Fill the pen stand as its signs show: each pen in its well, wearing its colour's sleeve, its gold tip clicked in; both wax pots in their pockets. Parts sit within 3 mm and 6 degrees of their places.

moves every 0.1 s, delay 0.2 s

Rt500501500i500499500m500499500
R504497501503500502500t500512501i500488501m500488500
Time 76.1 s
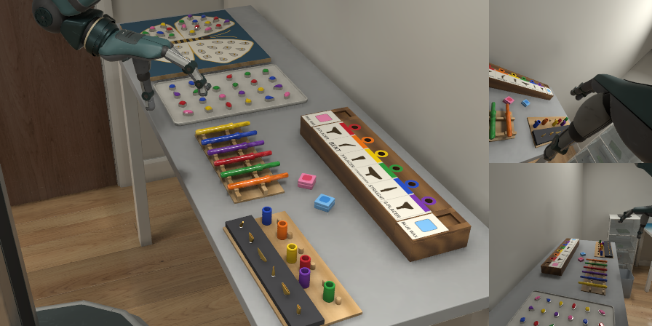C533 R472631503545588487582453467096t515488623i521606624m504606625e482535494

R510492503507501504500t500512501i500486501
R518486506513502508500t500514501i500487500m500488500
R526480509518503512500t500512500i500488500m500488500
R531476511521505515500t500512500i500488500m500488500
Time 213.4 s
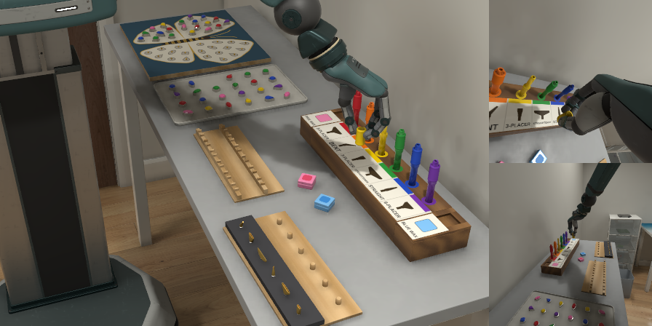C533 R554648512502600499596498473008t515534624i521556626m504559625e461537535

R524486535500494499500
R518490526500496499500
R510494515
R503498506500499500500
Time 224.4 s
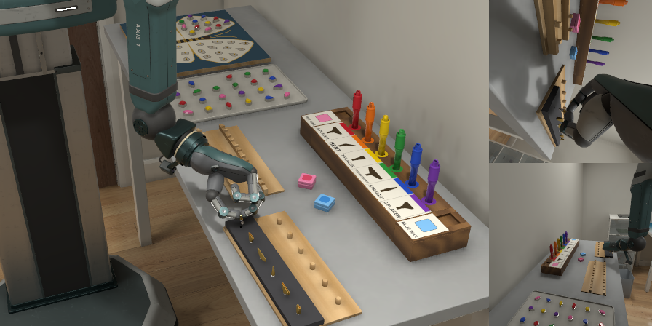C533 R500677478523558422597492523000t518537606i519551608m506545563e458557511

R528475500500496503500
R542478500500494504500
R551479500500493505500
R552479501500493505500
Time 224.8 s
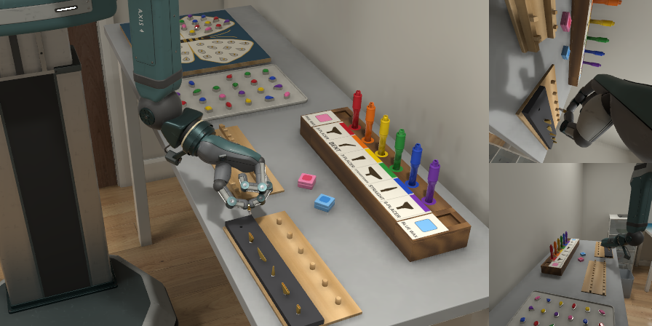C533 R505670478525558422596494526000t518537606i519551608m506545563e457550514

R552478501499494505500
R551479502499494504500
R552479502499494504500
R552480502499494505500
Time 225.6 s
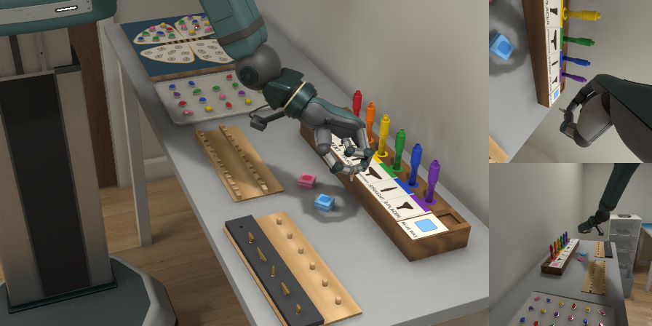C533 R548653478530560426590508542000t518537606i519551608m506545563e461545524

R515494502500498501500
R506497502
hold
hold
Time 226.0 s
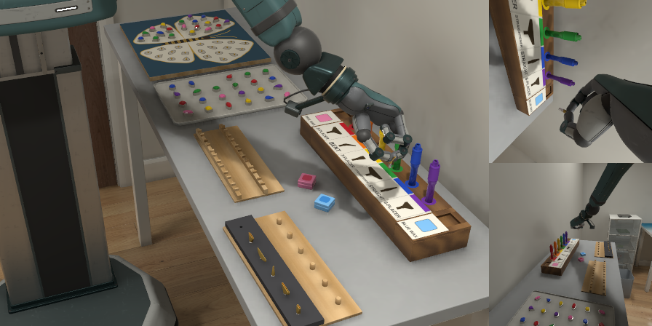C533 R561648479531561427588512546000t518537606i519551608m506545563e463548526

hold
hold
R499500499500500500500
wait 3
B497500500
B487500500
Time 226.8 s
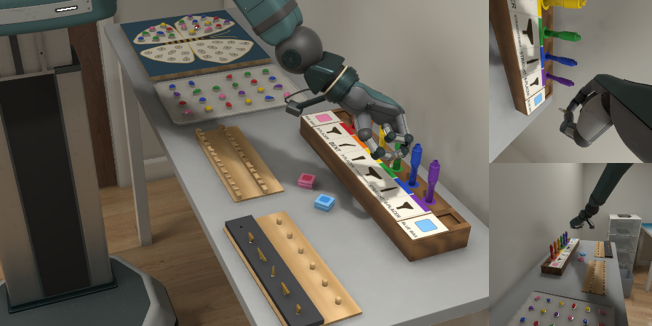C533 R561648479531560427588512546000t518537606i519551608m506545563e463548526

B474500500
B460500499
B449500500
B441500500
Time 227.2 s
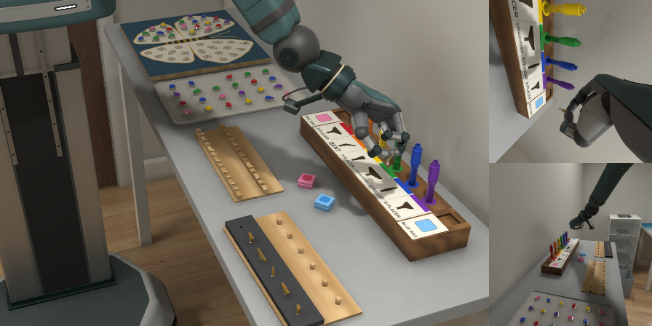C533 R560649483531561427588512546000t518537606i519551608m506545563e461548530

B436500500
B436500499
B438500500
B444500500
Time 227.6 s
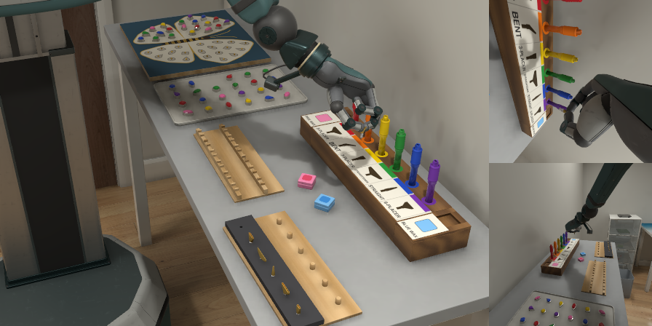C533 R550648509531560426588512546000t518537606i519551608m506545563e450548558

B453500500
B464500500
B478500500
hold
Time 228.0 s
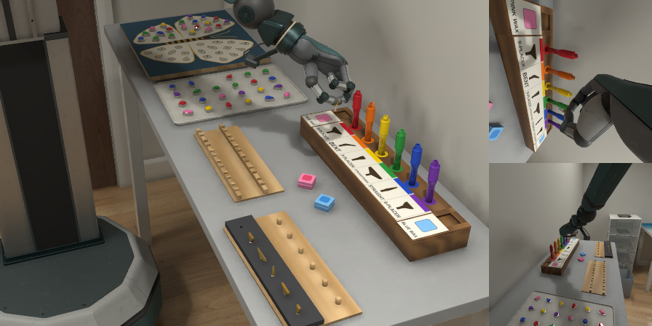C533 R543648528531560426588512546000t518537606i519551608m506545563e444548574

hold
hold
hold
hold
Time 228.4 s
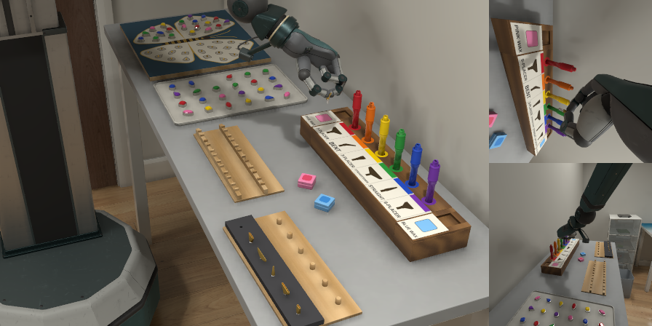C533 R541648533531560426588512546000t518537606i519551608m506545563e442548579

hold
hold
R511500503500499500500
R523500506500498500500t500506496i501495497
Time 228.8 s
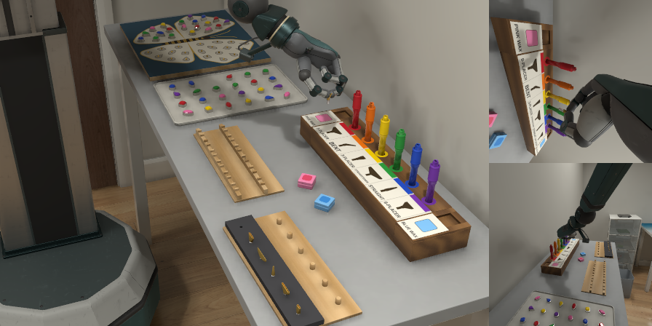C533 R541648533531560426588512546000t518537606i519551608m506545563e442548579

R537501509500497500500
R544500511500496500500
R539500511500497500500
R529500509500498500500
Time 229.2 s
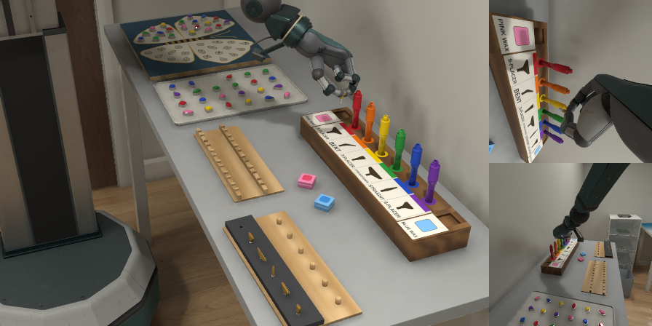C533 R552648535533561428586512549000t518537606i519551608m506545563e446559581

R516500506
hold
hold
hold
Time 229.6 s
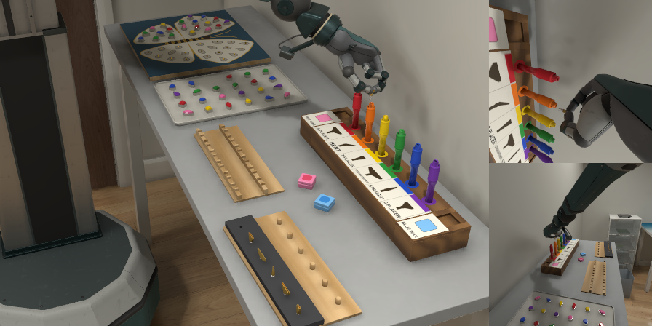C533 R562649538535561429585512551000t518537606i519551608m506545563e447568583

hold
hold
R500499500500500500500
hold
hold
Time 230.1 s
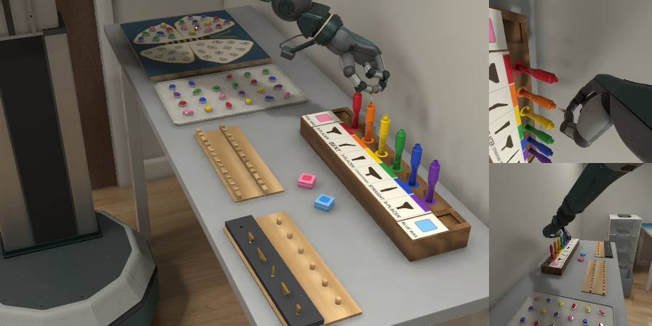C533 R562648538535561429585512552000t518537606i519551608m506545563e447568583

hold
R500500500501501499500
R500501500501501498500
R500503500501501498500
R500505500
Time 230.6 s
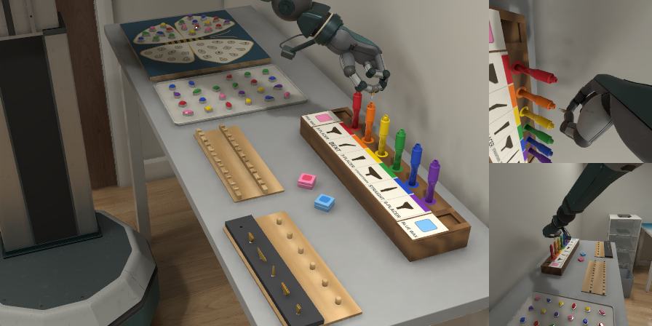C533 R562648538535561429585510551000t518537606i519551608m506545563e447568583

R500505500
R500504500
R500503500
R499503500
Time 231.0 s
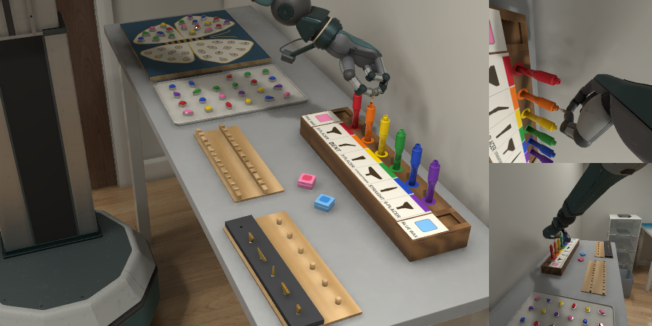C533 R562650538535561429586509550000t518537606i519551608m506545563e447569583

hold
hold
hold
hold
R500502500
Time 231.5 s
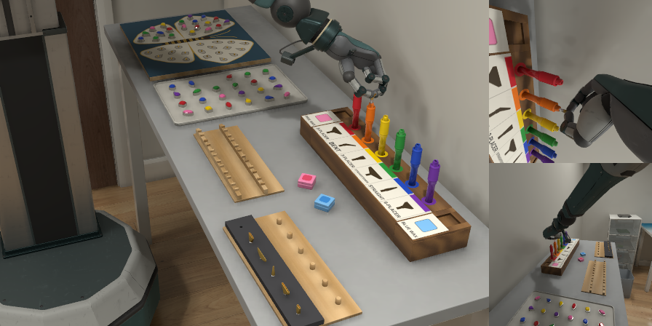C533 R562651538535561429586509551000t518537606i519551608m506545563e447570583

R500504500t501507496i501494497
R500505500
R500505500
R500505500
R500504500
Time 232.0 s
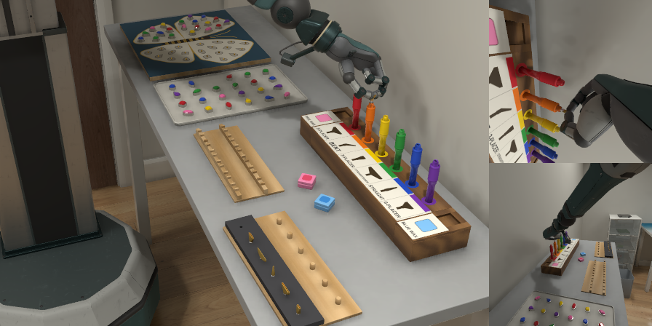C533 R562652538535561429586509551000t518537606i519551608m506545563e447571583

hold
hold
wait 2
R500501499
R500499499
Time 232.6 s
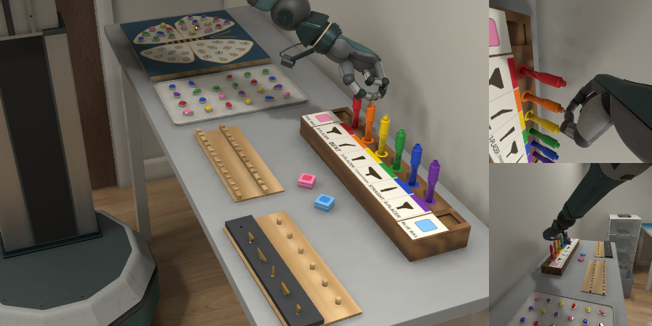C533 R562653538535561429586509551000t517537606i519551608m506545563e447572583

hold
hold
R499499500501501497500
R499499500502502493500
R499499499502503492500
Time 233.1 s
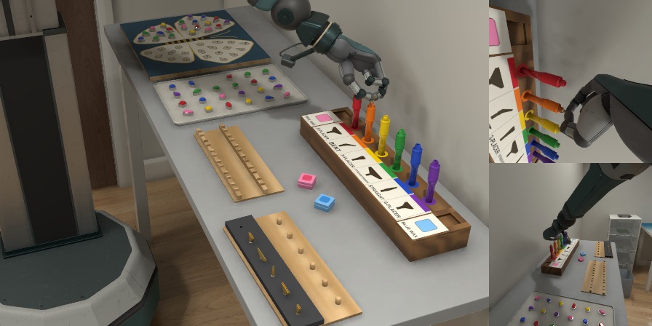C533 R562652538535561429586509550000t518537606i519551608m506545563e447571583

R499499499503503493500
R499499499503503493500
R499500500503503493500
R499500500503503492500
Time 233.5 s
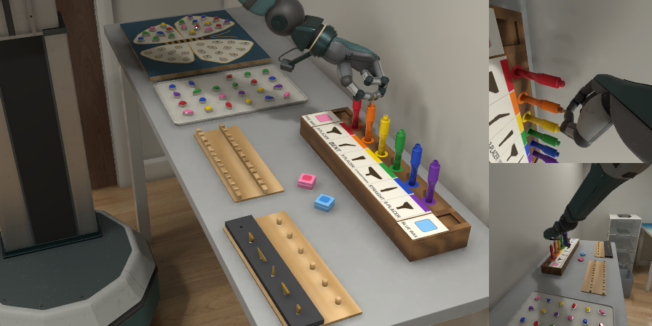C533 R562652538539560430589496546000t518537606i519551608m506545563e447570582

R499500500502502492500
R499500500501501495500
Rt501506497
R500500500500500502500
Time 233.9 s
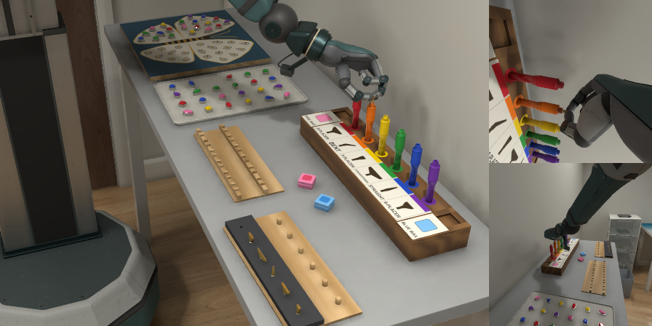C533 R562652538542558431589487543000t517538606i519551608m506545563e447570582

R500500500499499505500
R501500500498498505500
R501499500498498504500
R500500500
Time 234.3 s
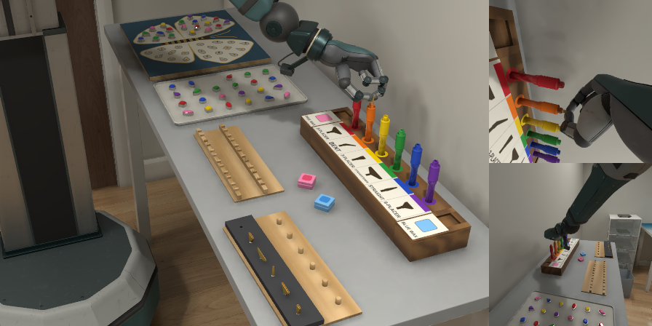C533 R562652538541559431589490544000t517537606i519551608m506545563e447570582

R500499500500500501500
R499500500
hold
hold
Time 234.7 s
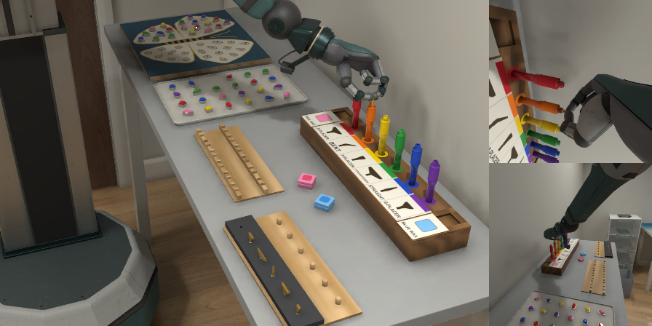C533 R562652538540560430589494545000t517537606i519551608m506545563e447570582

R500500500499499503500
R501500500498498506500
R501500501497497507500
R500500501496497506500
R500499500498498504500
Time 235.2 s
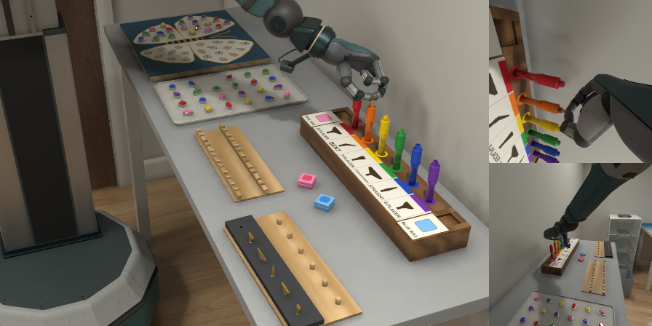C533 R562652538538560430588498547000t518537606i519551608m506545563e447570582

hold
R500500500501501499500
R499500500502502496500
R499500500502502496500
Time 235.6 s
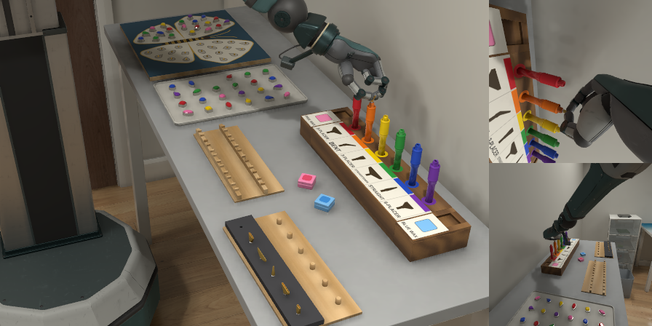C533 R562652538537560429587505549000t518537606i519551608m506545563e447570583

R499499499501502496500
R500500499501501498500
R500500500
hold
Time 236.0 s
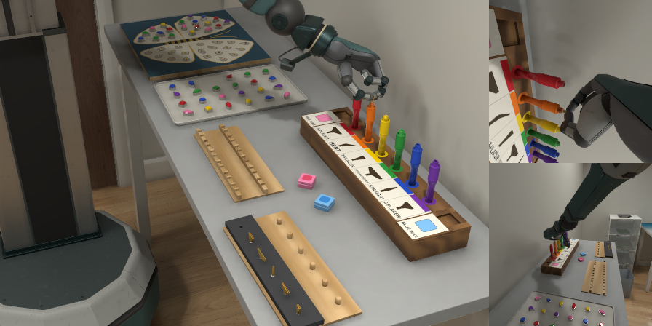C533 R562652538538560430588498547000t518537606i519551608m506545563e447570582

hold
Rt501504498i501496497
Rt500501499i500499499
Rt500499500i500501500
Rt500497500i500503500
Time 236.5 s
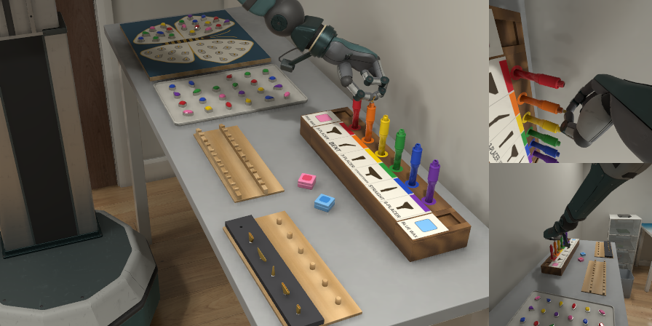C533 R562652538538560430588498547000t518537606i519551608m506545563e447570582

Rt500494501i499505500
Rt500495500i499510500m500499505
Rt500498500i499508500m500498507
Rm500499508
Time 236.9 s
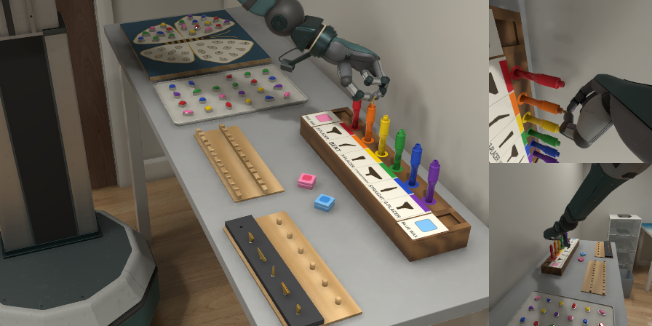C533 R562652538538560430588498547000t518534606i519554608m506545563e447570582

R499498500m500500506
R498490499502501500500m500501504
R495483497505503500500m500500502
R488486493513508501500m500500502
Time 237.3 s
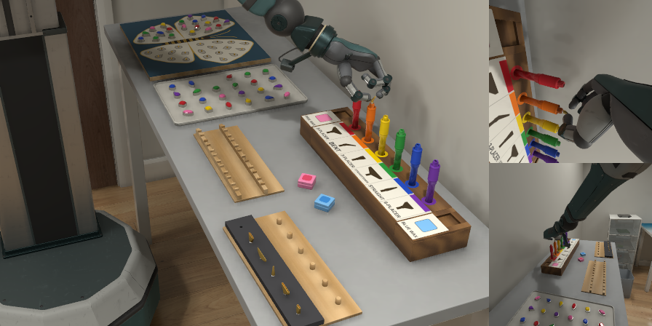C533 R562652538538561430588498547005t517533606i518562608m507543572e447568582

R481497490520514501500
R478503488524517502500
R478505487524518502500
R478504487523519502500
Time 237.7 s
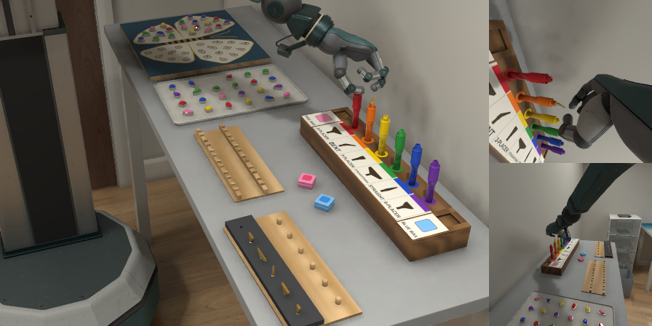C533 R556649536528575439594491532005t517532606i518562608m507543574e445560580

R478505488521518501500
R483504489516515501500
R488503493511511501500
R493502496506506501500
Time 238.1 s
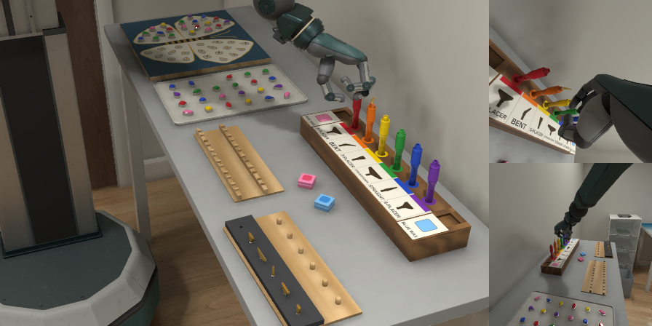C533 R548651532514590458599488506005t517532606i518562608m507543574e444557577

hold
hold
hold
B503500500
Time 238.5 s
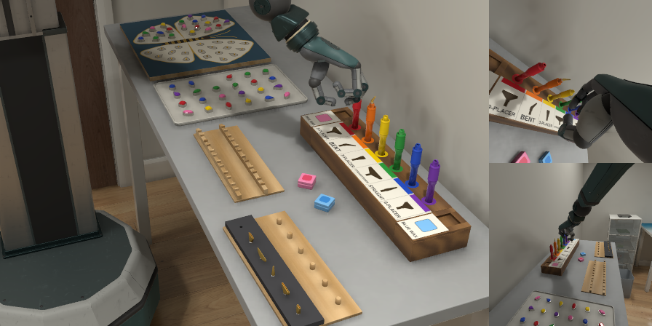C533 R544652530509594467599489495005t517532606i518562608m507543574e443557575

B512500500
B526500500
B539500500
B551500500
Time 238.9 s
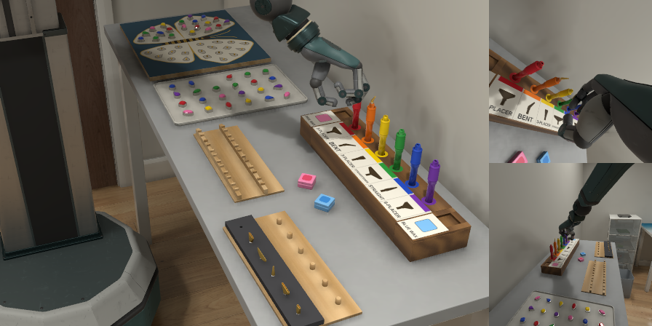C533 R545651528509594466599489495005t517532606i518562608m507543574e444557574

B558500500
B563500500
B565500500
B564500500
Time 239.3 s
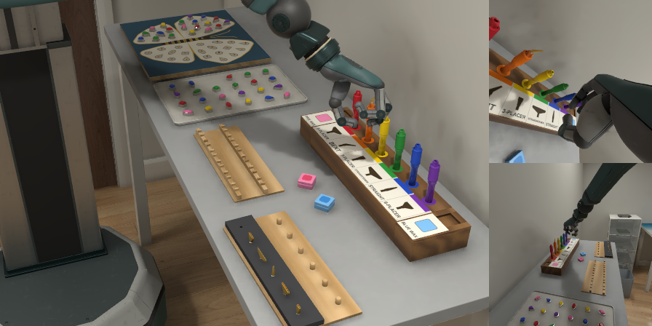C533 R553652507509594466599489495005t517532606i518562608m507543574e450557556

B559500500
B551500500
B540500500
B528500500
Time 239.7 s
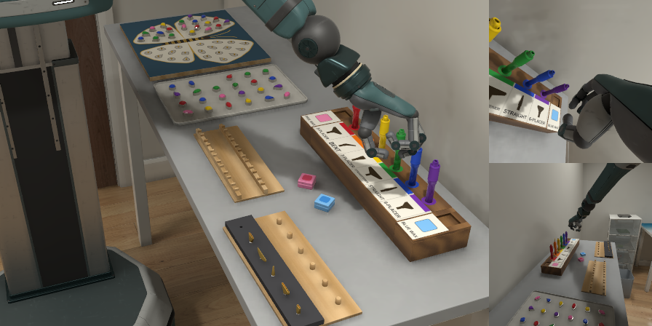C533 R562652483509594467599489495005t517532606i518562608m507543574e460557531

B514500500
hold
hold
hold
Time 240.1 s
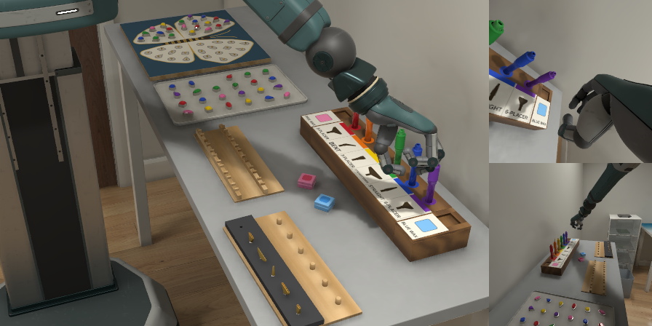C533 R566652474509594467599489495005t517532606i518562608m507543574e464557519

hold
R491504495500501500500
R480508492500502500500
R469512486500504500500
